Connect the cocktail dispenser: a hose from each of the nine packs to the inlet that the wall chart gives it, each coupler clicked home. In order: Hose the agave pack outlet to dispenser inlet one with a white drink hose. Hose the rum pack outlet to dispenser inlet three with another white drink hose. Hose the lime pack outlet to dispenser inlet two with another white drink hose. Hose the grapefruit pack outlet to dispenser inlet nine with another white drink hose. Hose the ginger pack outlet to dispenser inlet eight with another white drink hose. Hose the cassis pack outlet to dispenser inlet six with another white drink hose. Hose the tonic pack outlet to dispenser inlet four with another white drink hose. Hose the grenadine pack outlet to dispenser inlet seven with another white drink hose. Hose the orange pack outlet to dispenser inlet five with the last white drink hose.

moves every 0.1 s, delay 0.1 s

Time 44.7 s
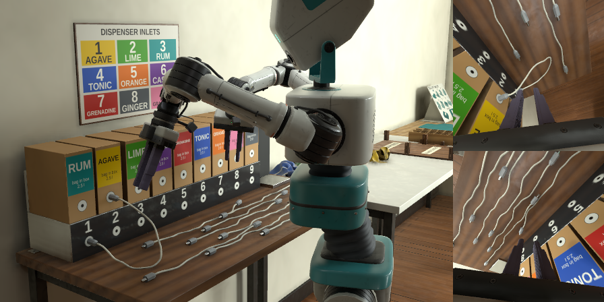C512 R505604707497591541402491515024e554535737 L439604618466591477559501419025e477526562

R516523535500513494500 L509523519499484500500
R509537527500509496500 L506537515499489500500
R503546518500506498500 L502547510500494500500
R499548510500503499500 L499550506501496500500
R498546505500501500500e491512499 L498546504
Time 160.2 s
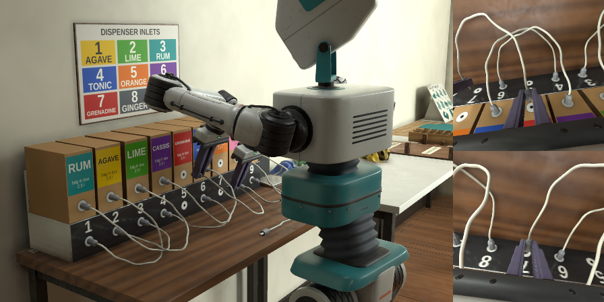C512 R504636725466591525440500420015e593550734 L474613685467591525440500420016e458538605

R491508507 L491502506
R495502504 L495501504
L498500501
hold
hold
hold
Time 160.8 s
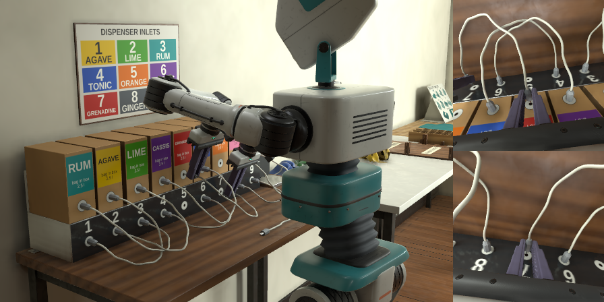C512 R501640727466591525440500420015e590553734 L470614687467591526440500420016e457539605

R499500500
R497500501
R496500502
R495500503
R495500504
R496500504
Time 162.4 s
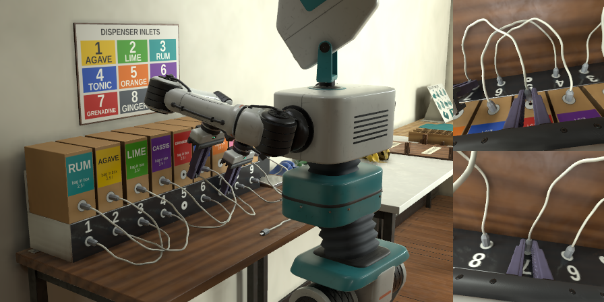C512 R496640731468592524440500420015e586554733 L471614687466591526440500420016e457539605

R488499508
R486499509
R498502501500500500500
hold
hold
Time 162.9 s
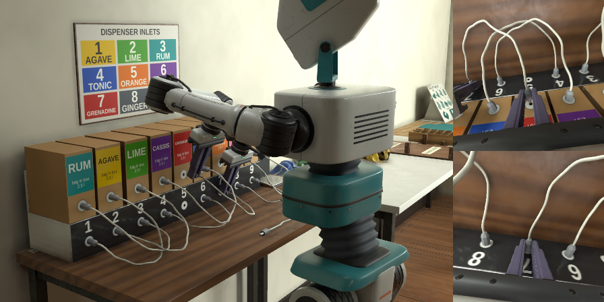C512 R496640731469592524440500420015e585554732 L471614687467591526440500420016e457539605

hold
hold
hold
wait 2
L498501502
L496501503
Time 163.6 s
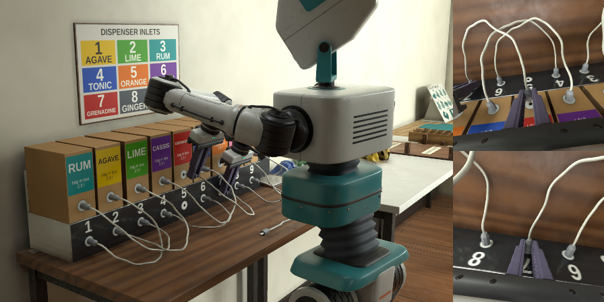C512 R496641731469592524440500420015e586554733 L471614687467591526440500420016e457539605

L495501504
L495501504
L495501503
L495500503
L495500504
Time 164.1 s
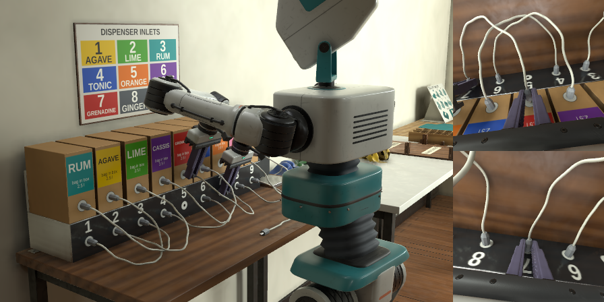C512 R496641731469592524440500420015e586554733 L468614689467591525440500420016e457540606

L495499505
L494499505
L493499506
L492499506
L492499507
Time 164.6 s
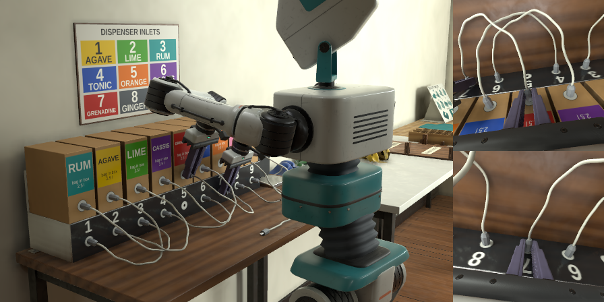C512 R496641731469592524440500420015e586554732 L467615690468591524440500420016e458540606

L491499508
L489499508
L488499509
L489499509
L488499509
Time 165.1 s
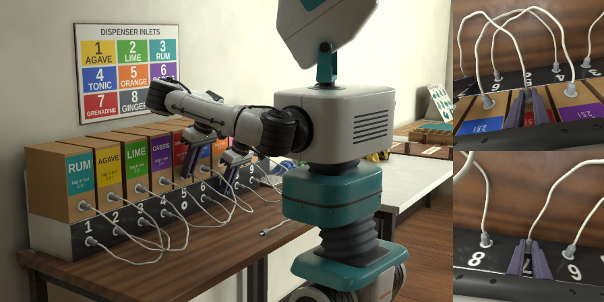C512 R496641731469592524440500420015e586554732 L465615691468592524440500420016e458541607

L487498510
L485498511
R499502501 L498502502500500500500
hold
hold
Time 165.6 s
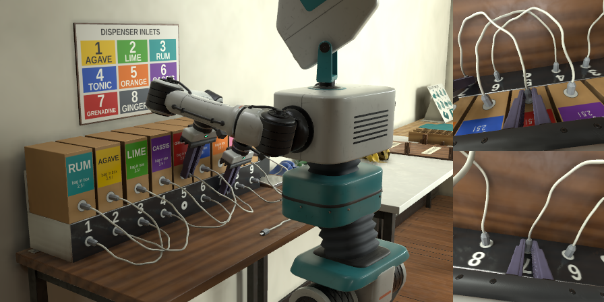C512 R496641731468592524440500420015e586554732 L466615691469592523440499420016e458541607

L498502502
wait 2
R500502500 L500502500
R502502499 L502502499
L503502498
hold
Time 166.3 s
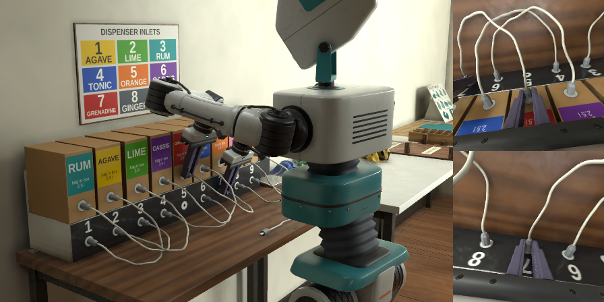C512 R496641731468592524440500420015e586554733 L465615691468592523440499420016e458541607

hold
L500500500500500500500
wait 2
R503502498
R503502498500500499514 L501500500500500500514
hold
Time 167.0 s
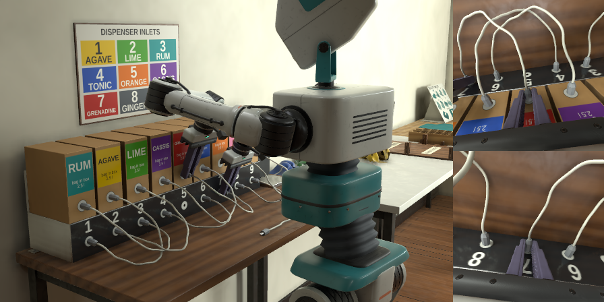C512 R496641731468591525440500420015e586554733 L465615691468592524440500420016e458541607

hold
hold
hold
hold
hold
hold
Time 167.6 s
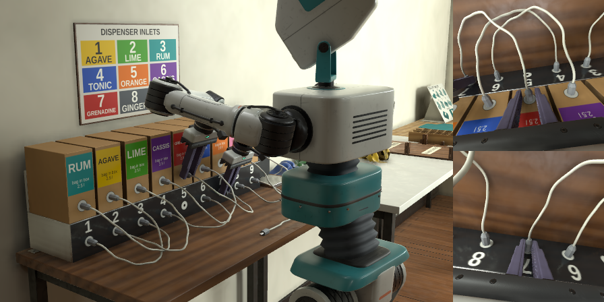C512 R496641731468591525440501420021e586554733 L466615691468592524440500420030e458541607

hold
L499500500
R501496500 L500499499
R505486497 L504496497499500499500
R510474493 L507492495
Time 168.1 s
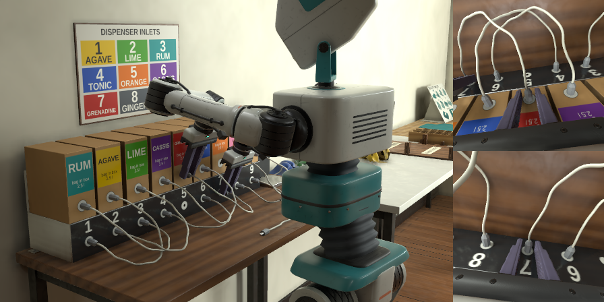C512 R497640730469592524440501420029e586554733 L466614691468592524440500420030e458541607

R515462490499501500500 L508487493
R518453488 L509484492500499500500
R520451488500501499500 L510483491500498500500
R522452489500502499500 L512484489500497500500
R525453492500504500500 L513483486500496500500
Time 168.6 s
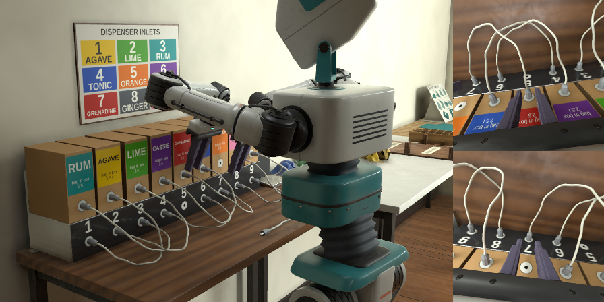C512 R506617725469592525439500421029e596544734 L471607687468592523441500419030e458537605

R529460496500507500500e525479498 L517486480500493500500
R535474504500511499500 L522491472500488500500
R539487510500515499495 L526496469500484500494
R540496512500517500500 L527499474500482500500
R539499513500517500500 L527500478499481500500
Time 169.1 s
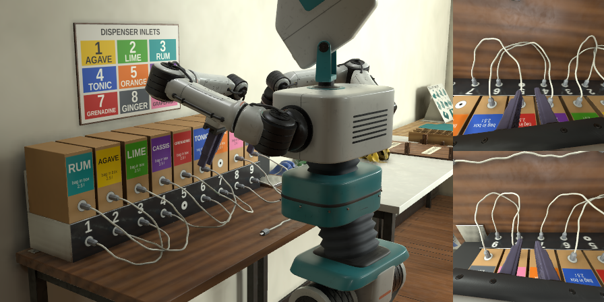C512 R524601725474591531424500435029e610535733 L482601673464592517460500409030e459531603

R539501512500517499500 L527500480499481500500
R540501511500517499500 L527501482500481500500e516490518
R540500510500517500500 L527501483500481500500
R540500510500517500500e527504495 L527500483499481500500
R540500510500517499500 L527500484499481500500
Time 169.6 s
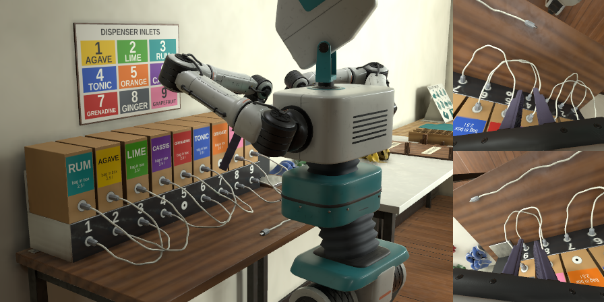C512 R546601731484591538408499462024e626539732 L497601663459591502495500400024e467526612

R539500510500517499500 L526501485500482500500
R537500509501516500500 L525501485500483500500
R532500508501514500500 L522500487500485500500
R523500506500510499500 L515500492500489500500
R513500503500505499500 L509500496500494500500
